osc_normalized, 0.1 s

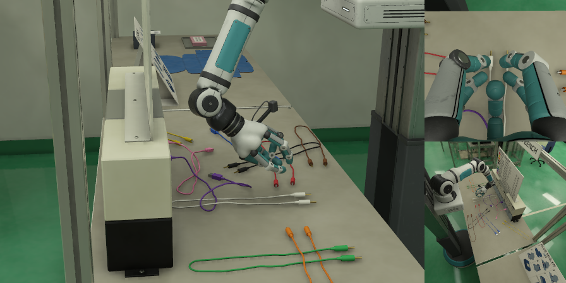R 374 323 102, -76 1 -65, 54 58 -61, 28, tips 0 -25 147, 23 -8 147, 12 16 147, 13 -17 93, -20 -6 146. Base. Camera 738 1782 716, -12 -93 -35, -99 13 0

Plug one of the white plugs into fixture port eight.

[0.000, 0.000, 0.000, 0.000, 0.000, 0.000, 0.64, 0.000, 0.000, 0.000, 0.000, 0.000, 0.000, 0.000, 0.000, 0.000, 0.000, 0.000, 0.000, 0.000, 0.000, 0.000, 0.009, -0.032, 0.000]
